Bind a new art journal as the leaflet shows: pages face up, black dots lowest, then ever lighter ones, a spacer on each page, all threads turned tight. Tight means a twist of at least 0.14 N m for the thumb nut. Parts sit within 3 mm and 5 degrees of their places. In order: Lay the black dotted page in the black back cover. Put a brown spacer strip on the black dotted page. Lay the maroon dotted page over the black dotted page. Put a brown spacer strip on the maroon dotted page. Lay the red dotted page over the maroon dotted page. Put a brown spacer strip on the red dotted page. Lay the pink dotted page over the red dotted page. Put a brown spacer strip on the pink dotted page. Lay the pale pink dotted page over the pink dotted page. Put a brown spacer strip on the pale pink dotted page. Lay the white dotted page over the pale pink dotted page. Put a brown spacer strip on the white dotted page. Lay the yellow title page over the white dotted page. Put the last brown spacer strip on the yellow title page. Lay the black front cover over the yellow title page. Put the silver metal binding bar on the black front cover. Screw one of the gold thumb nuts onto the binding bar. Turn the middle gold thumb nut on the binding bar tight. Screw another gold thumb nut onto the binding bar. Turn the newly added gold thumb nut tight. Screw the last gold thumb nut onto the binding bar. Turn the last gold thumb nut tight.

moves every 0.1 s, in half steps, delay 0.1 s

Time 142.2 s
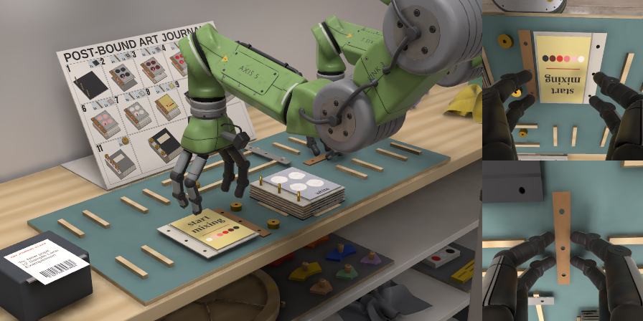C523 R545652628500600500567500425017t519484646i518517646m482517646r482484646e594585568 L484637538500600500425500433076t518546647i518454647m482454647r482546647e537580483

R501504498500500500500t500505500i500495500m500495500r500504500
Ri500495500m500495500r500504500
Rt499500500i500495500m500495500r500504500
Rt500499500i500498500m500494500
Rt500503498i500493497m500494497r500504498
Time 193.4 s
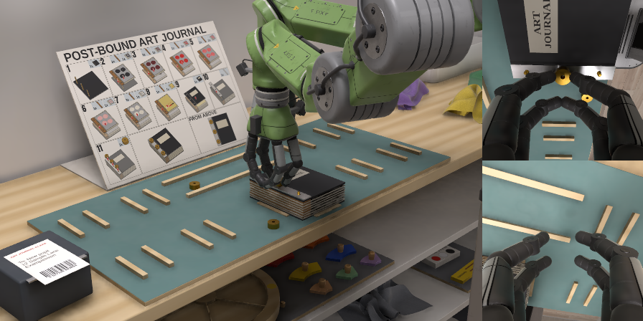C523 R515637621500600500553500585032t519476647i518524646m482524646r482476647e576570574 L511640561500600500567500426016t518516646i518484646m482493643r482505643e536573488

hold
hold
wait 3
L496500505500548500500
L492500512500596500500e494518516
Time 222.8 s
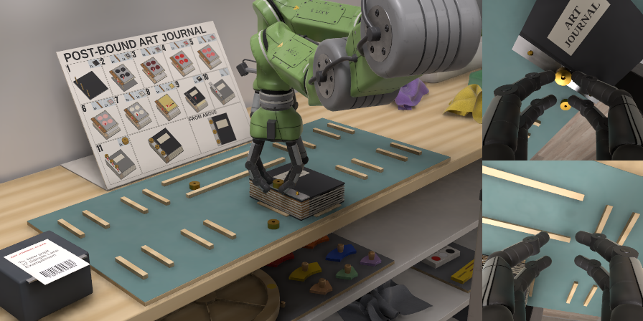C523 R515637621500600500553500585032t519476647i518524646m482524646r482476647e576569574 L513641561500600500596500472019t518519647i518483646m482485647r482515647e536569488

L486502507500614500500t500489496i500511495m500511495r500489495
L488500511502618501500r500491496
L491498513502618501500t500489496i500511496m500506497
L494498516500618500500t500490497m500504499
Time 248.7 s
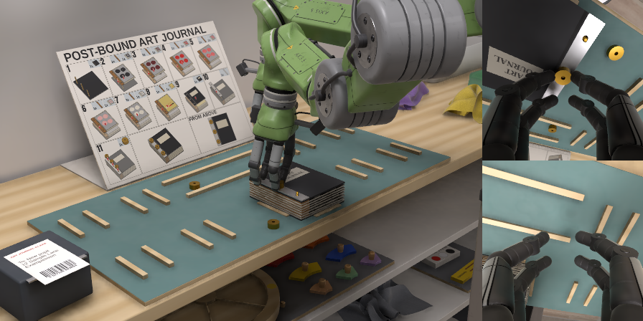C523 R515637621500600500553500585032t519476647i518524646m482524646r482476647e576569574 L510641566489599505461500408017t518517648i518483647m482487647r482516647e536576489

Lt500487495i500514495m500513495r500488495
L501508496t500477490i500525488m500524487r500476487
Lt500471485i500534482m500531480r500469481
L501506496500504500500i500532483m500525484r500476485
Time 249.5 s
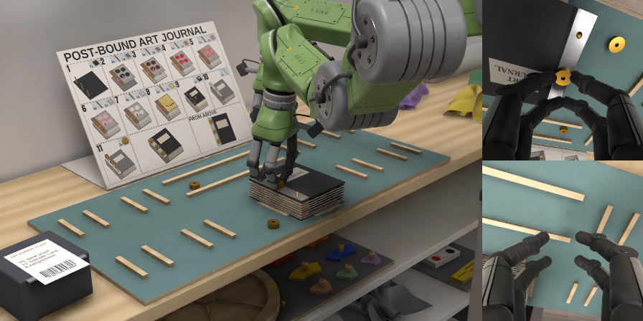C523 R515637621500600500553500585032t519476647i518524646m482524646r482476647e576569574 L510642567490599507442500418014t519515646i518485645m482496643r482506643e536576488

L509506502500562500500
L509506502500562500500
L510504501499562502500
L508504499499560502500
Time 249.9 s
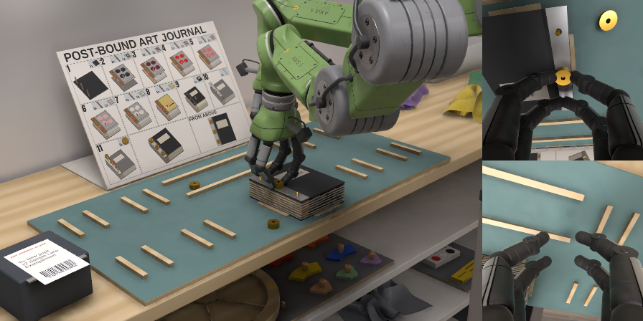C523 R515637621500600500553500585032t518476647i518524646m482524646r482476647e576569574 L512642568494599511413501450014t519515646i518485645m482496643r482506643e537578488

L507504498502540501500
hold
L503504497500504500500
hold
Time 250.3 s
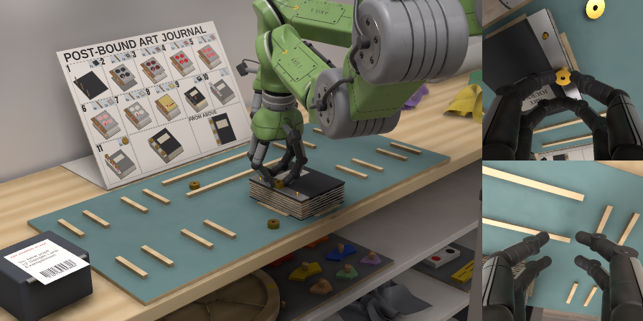C523 R515637621500600500553500585032t519476647i518524646m482524646r482476647e576569574 L513642569496599512404500471014t519515646i518485645m482496643r482506643e537579487

hold
L501500498500500500500
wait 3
Lt499478489i501529486m500520488r500480488
Lt500490497i500513496m500509496r500491496
Lt500501500i500500501m500499500r500501500
Lt500501500i500499500m500498500r500502500
Lt500501500i500498500m500497500r500503500
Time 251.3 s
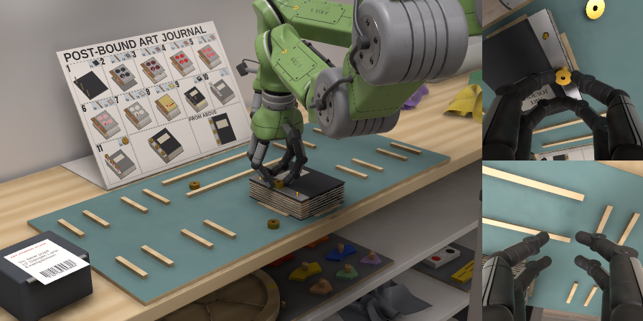C523 R515637621500600500553500585032t519476647i518524646m482524646r482476647e576569574 L513641569497599512404500471016t519517647i518484646m482494643r482507644e537578487

Lt500501500i500498500m500497500r500503500
Lt500504499i500495500m500495500r500505500
L501500498t499505499i500493501m500489502r500509502
Li500492501m500489503r500509503
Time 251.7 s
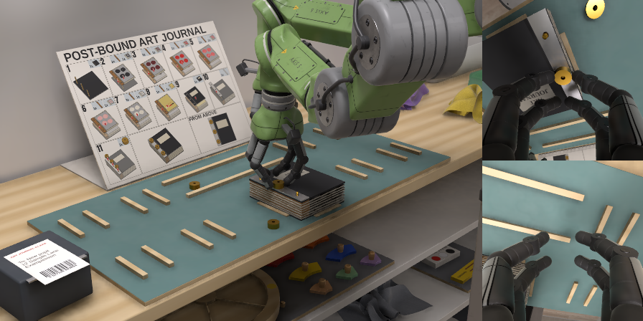C523 R515637621500600500553500585032t519476647i518524646m482524646r482476647e576569574 L513642569497599512404500471021t519519647i518482645m482490643r482512643e537578488

Lt499501500i500492501r500508502
Li500492501m500495501r500505501
L501496498m500497501r500503501
L503492497i500494502
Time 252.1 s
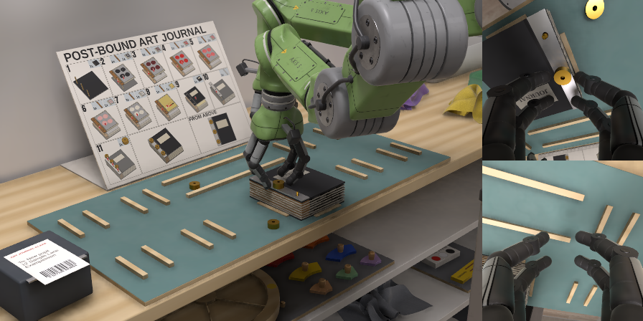C523 R515637621500600500553500585032t518476647i518524646m482524646r482476647e576569574 L513641569497599512404500471029t518522646i518476646m482480646r482520646e537578487

L498492496496482499500i500498501
L494494498490458497500i500504500m500499500
L491494498485442493500i500506499
L491494498485438493500
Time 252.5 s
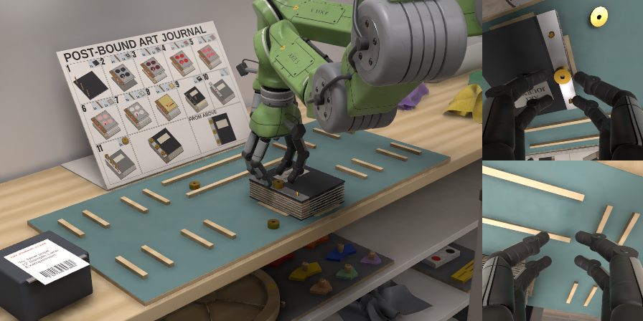C523 R515637621500600500553500585032t519476647i518524646m482524646r482476647e576569574 L512640568497600506412500453031t518522646i518474647m482479647r482522647e536577489

L494496495494438498500i500503500
L497496492505440504500
L499498489509440511500
L499496489510442513500
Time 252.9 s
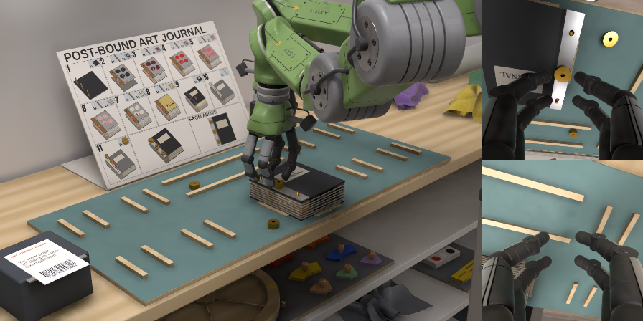C523 R515637621500600500553500585032t519476647i518524646m482524646r482476647e576569574 L510640567496600503440500420028t518522646i518478647m482479646r482522647e535574492

L501502493507460511500
L501508496503482505500
hold
L500502500
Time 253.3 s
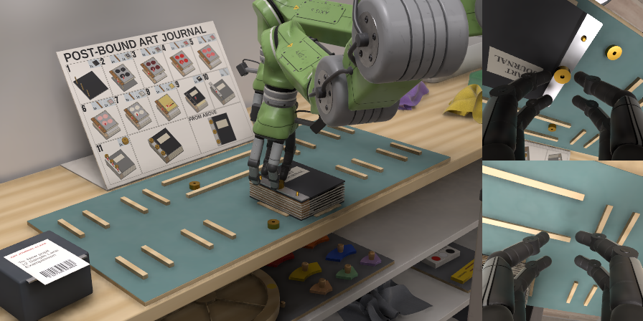C523 R515637621500600500553500585032t519476647i518524646m482524646r482476647e576569574 L510641566489599505461500408027t518522646i518478647m482478646r482522647e537574488

hold
hold
L503502497t500499500i500502500m500501500r500498500
L501506498t500493500i500508500m500507500r500492500
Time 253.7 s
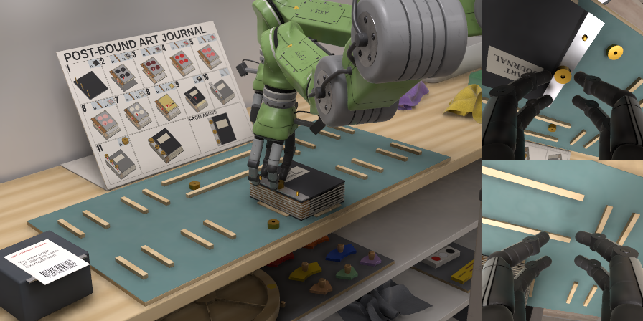C523 R515637621500600500553500585032t519476647i518524646m482524646r482476647e576569574 L510641566489599505461500408027t518522646i518478647m482479646r482522647e537575488

L501506498t500494500i500505500m500505500r500495500
L501506498t500493498i500510497m500510497r500490497
L501508498t500486494i500521491m500521491r500479491
Lt500478489i500532483m500530484r500470483
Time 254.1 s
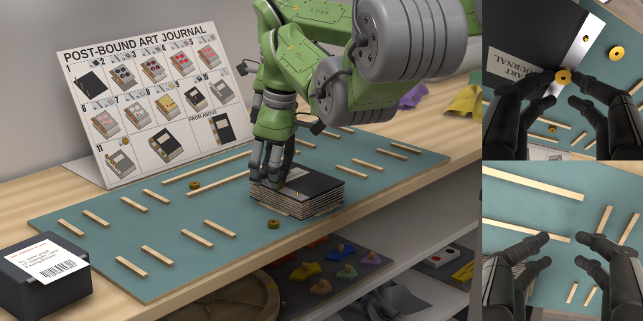C523 R515637621500600500553500585032t519476647i518524646m482524646r482476647e576569574 L510642566489599505461500408017t518517646i518484646m482486645r482513645e536575489

L501506498t500477488i500532483m500526485r500474484
Lt500476488i500532483m500522487r500478487
hold
L501506498500504500500
L503506500499524502500
L506504502499546502500
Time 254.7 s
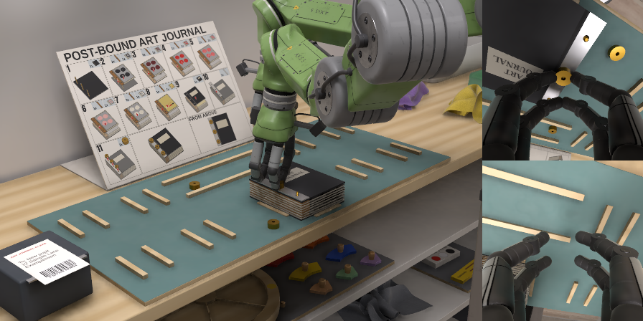C523 R515637621500600500553500585032t518476647i518524646m482524646r482476647e576569574 L510642566489599505460501408014t518515645i518486645m482495642r482505642e536575489

L507504504499560502500
L507506504500562500500
L507506504500562500500
L509504502500562500500
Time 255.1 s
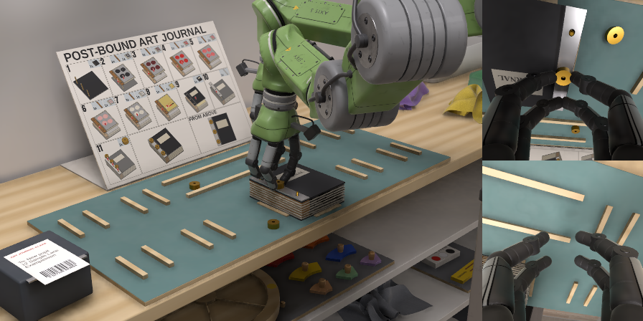C523 R515637621500600500553500585032t518476647i518524646m482524646r482476647e576569574 L511642568491599509430500429014t519515645i518486645m482495642r482505642e537576488

L510504501499564502500
L508502499500560503500
L506502500500538500500
L503502497500516500500
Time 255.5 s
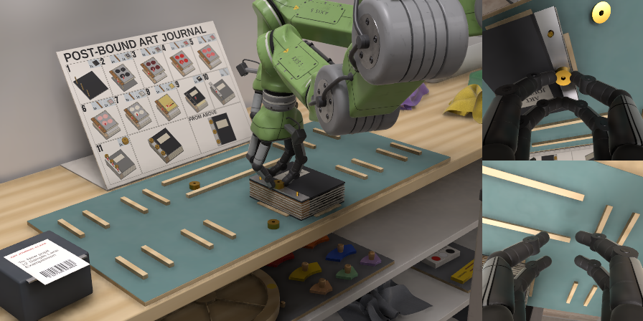C523 R515637621500600500553500585032t518476647i518524646m482524646r482476647e576569574 L513642569495599511407500464014t519515645i518485645m482495642r482505642e537578488

hold
hold
Lt499482492i500525489m500517491r500483491
Lt500494497i500509497m500506497r500494497
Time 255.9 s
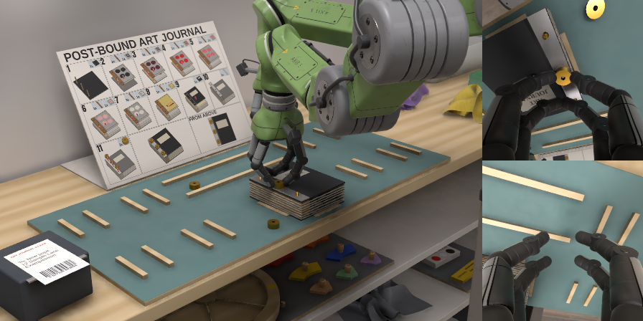C523 R515637621500600500553500585032t518476647i518524646m482524646r482476647e576569574 L513642569496599512404500470014t519515645i518485645m482495642r482505642e537578487

Lt500501500i500499500m500499500r500501500
Lt500501500i500499500m500499500r500501500
Lt500502500i500498500m500499500r500501500
Lt500502500i500498500m500498500r500502500
Lt500503500i500497501m500498500r500502500
Lt500501500i500497501
Li500496501
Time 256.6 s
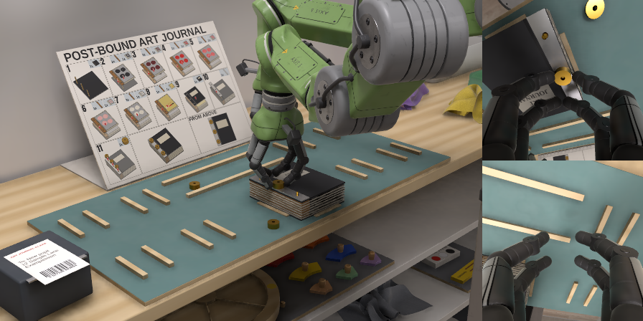C523 R515637621500600500553500585032t518476647i518524646m482524646r482476647e576569574 L513642569496599512404500471021t519520646i518483645m482491642r482509643e537578487

Lt500499500
Li500496501
L501496498
L501490498500496500500
L498488499494476498500m500498500r500501500
L494492498488454495500t500501500i500500501m500493502r500508502
L491494498485442493500t500502501m500491503r500510503
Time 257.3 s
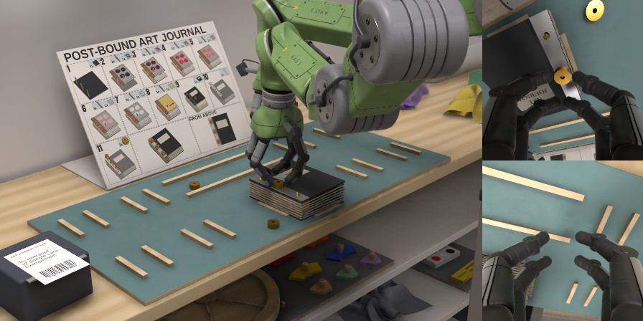C523 R515637621500600500553500585032t518476647i518524646m482524646r482476647e576569574 L512641568496599510406500465024t519519646i518479646m482490642r482509643e536577488

L493496496488440492500m500491503r500510503
L494496495497440497500m500494502
L498498490505440507500t499501500m500496501r500504501
L499498486510438513500i500499500
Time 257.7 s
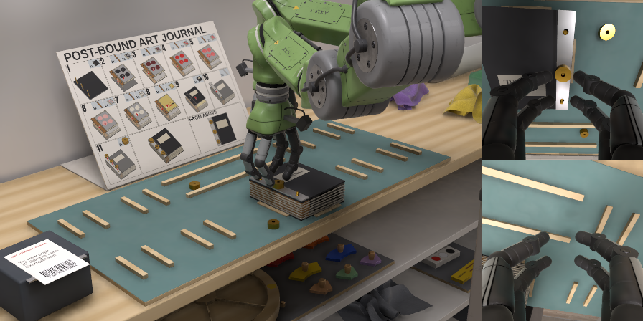C523 R515637621500600500553500585032t519476647i518524646m482524646r482476647e576569574 L511640568498600502429500429025t519521647i518479646m482481645r482519646e535574493

L499496489510444513500m500498501
L500502494506464508500
L501508498
hold
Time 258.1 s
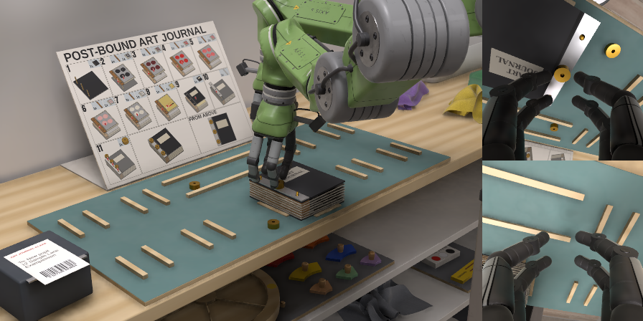C523 R515637621500600500553500585032t518476647i518524646m482524646r482476647e576569574 L510640566489599505460500409027t518521646i518478646m482478646r482521646e536573489

hold
hold
hold
L503502497t500498500i500502500m500503500r500498500
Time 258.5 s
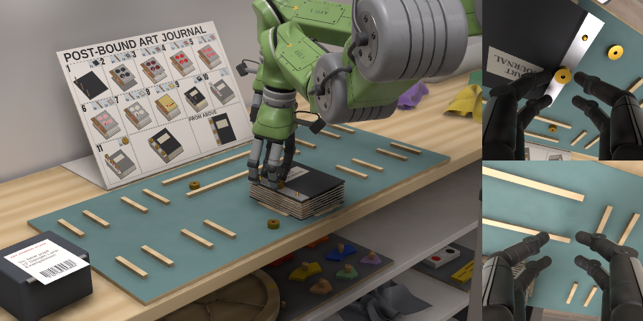C523 R515637621500600500553500585032t519476647i518524646m482524646r482476647e576569574 L510641566489599505460500408027t518521646i518478646m482478647r482521646e536574489

L501506498t500492500i500508500m500509500r500493500
L501506498t500498499i500503499m500503499r500498499
L501506498t500490496i500515495m500515494r500486495
Lt500483492i500525488m500525488r500475489
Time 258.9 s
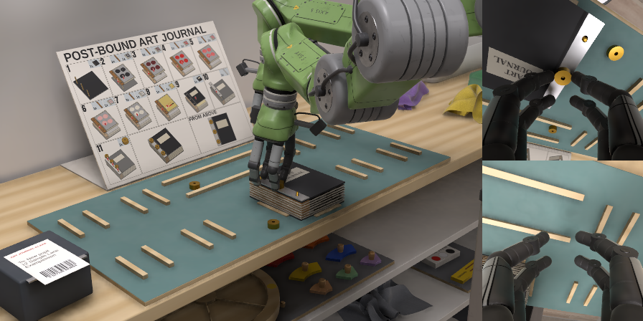C523 R515637621500600500553500585032t519476647i518524646m482524646r482476647e576569574 L510641566489599505460500408019t518517647i518482646m482484647r482517646e536574489

L500506497t500476489i500533483m500531483r500468483
Li500531484m500522488r500478488
Lr500479488
Li500531484
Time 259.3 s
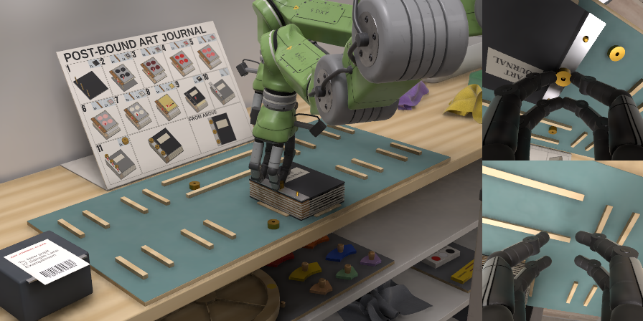C523 R515637621500600500553500585032t518476647i518524646m482524646r482476647e576569574 L510642566489599505460500408014t518515645i518485644m482495641r482505641e536574489

L501504498499502502500
L503504500499524502500
L504504501500546500500
L506504502500558500500
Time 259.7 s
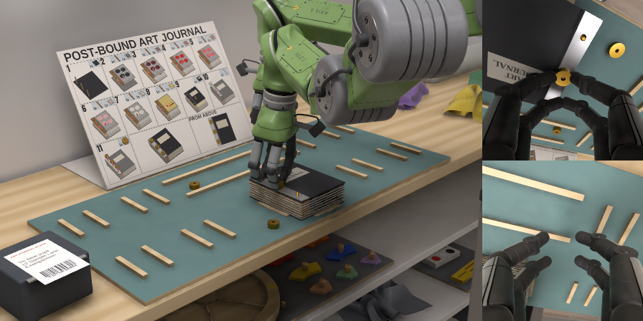C523 R515637621500600500553500585032t518476647i518524646m482524646r482476647e576569574 L510642567490599506451500413014t518515645i518485645m482495641r482505642e536574489

L507504504500562503500
L507504504500564503500
L509504502500564500500
L507504501500564500500
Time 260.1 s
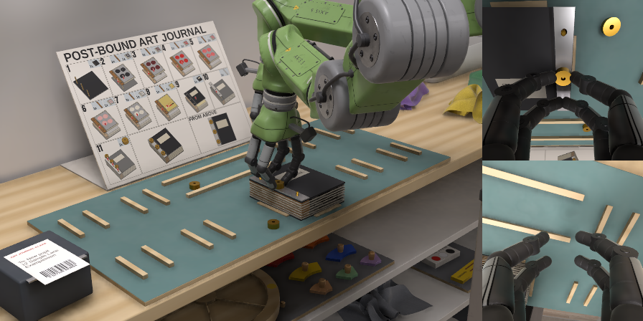C523 R515637621500600500553500585032t518476647i518524646m482524646r482476647e576569574 L511642568493599510419500441014t519515645i518485645m482495641r482505642e537576488

L508502499500558500500
L507502498499538502500
hold
L503502497500506500500
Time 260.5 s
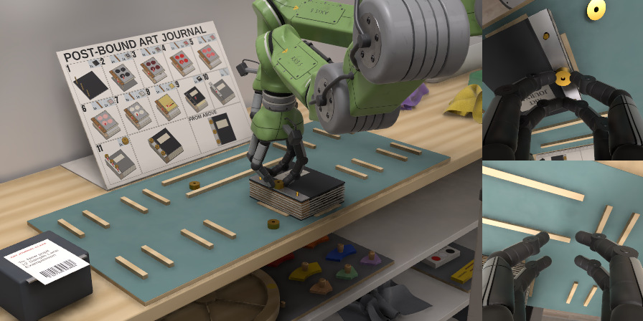C523 R515637621500600500553500585032t518476647i518524646m482524646r482476647e576569574 L513642569496599511405500470014t519515645i518485645m482495641r482505642e537577487

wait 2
Lt499483493i501524489m500516492r500484492
Lt500494498i500509497m500506498r500494498
Lt500501500i500499500m500499500r500501500
Lt500501500
Lt500502499i500498500m500498499r500501499
Li500498500r500502499
L500502497t500502500i500497501m500498500r500502500
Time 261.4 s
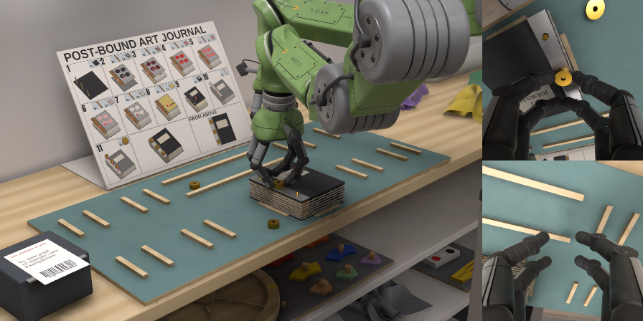C523 R515637621500600500553500585032t518476647i518524646m482524646r482476647e576569574 L513642569497599512404500471019t519518645i518483645m482493642r482508642e537577487

Li500497501
Li500497501
L501496498t500499500i500497501
L501490498500496500500i500497501
L497488497494476498500
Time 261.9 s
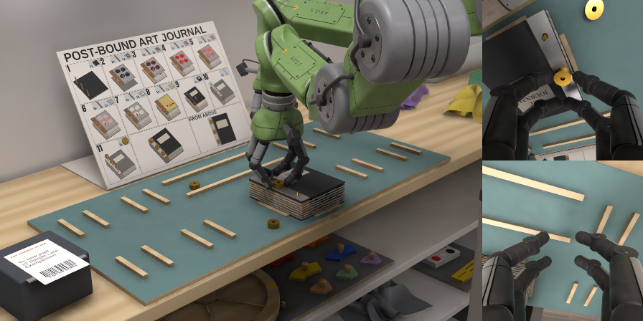C523 R515637621500600500553500585032t518476647i518524646m482524646r482476647e576569574 L513641569497599511404500471022t519519645i518481645m482491642r482509642e537577487

L494492498488454495500t499501501i500500501m500492503r500507503
L493494499485442493500t499502501i500500501m500490504r500509504
L493496496488438492500t499502501i500499501m500490504r500510504
L494494495496438499500t500502500m500493502
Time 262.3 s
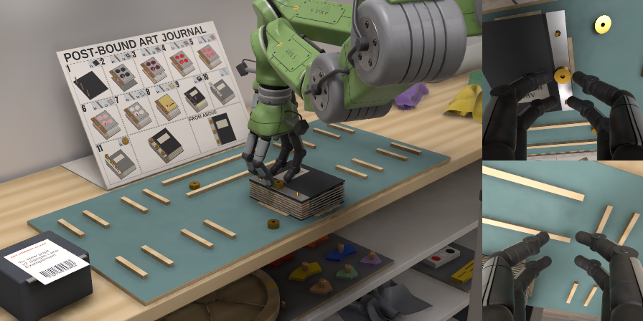C523 R515637621500600500553500585032t519476647i518524646m482524646r482476647e576569574 L511640568498600503419500442024t518520646i518480646m482484645r482516645e535574492

L496496489505440507500r500504501
L499496489510440513500t500501500
L499498489510444513500
L500502494506464508500m500499500r500501500
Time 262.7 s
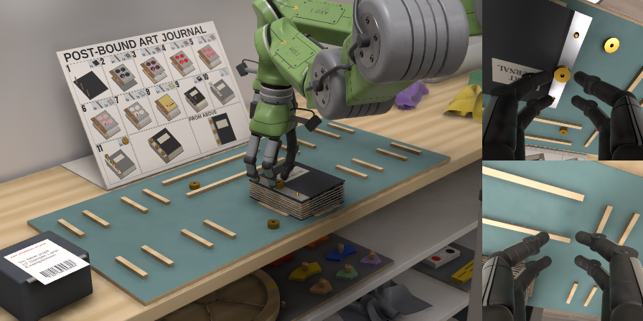C523 R515637621500600500553500585032t519476647i518524646m482524646r482476647e576569574 L510639566492600504451499413026t518521646i518479647m482479646r482520647e536573490

L500508497502486504500
L501508498
hold
hold
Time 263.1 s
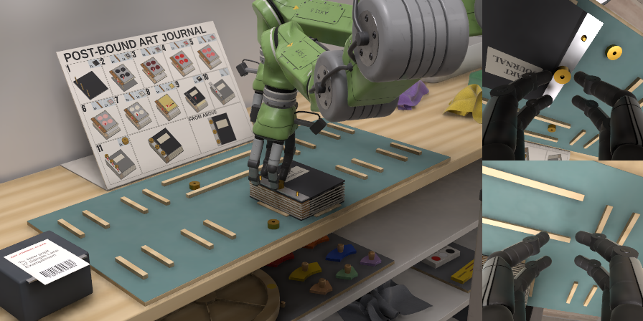C523 R515637621500600500553500585032t519476647i518524646m482524646r482476647e576569574 L510641566489599504461500408026t518521646i518479647m482479646r482521647e536573489

hold
hold
hold
L501502498t500495500i500505500m500505500r500494500
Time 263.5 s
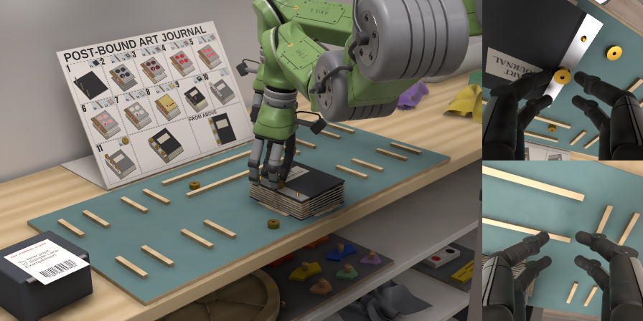C523 R515637621500600500553500585032t519476647i518524646m482524646r482476647e576569574 L510641566489599504461500408026t518521646i518479647m482479646r482521647e537573489

L501506498t500490500i500510500m500510500r500490500
L501506498t500495499i500509498m500508498r500491498
L501506498t500488495i500520492m500519492r500481492
L500508497t500479489i500530484m500527485r500473484
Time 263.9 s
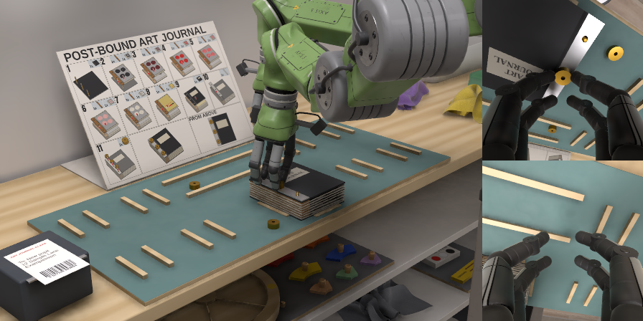C523 R515637621500600500553500585032t519476647i518524646m482524646r482476647e576569574 L510641566489599505461500408017t518517647i518484647m482487645r482512646e536573489

Lt500477488i500532482m500526485r500474484
L501506496t500476488i500533483m500522488r500478487
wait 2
L500506497500504500500
L503506500500524500500
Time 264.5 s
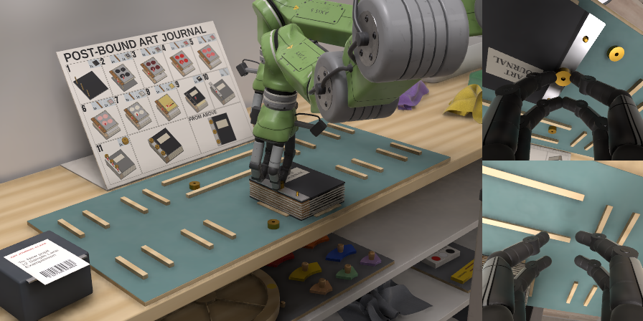C523 R515637621500600500553500585032t519476647i518524646m482524646r482476647e576569574 L510642566489599505460500408014t519515645i518485645m482495642r482505642e536573489

L504506501499546502500
L506506502499560502500
L506506502500562500500
L506506502500562500500
